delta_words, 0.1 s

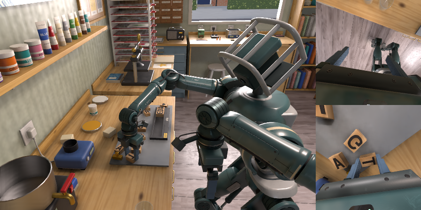R -135 685 788, -1 100 0, 82 1 -57, 44. L 123 478 456, 0 100 0, 0 0 100, 110. Base. Camera 721, -1 48 88, 100 2 0

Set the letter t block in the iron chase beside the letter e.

R up 15 away 2 tipaway 0 close 11 B500500500
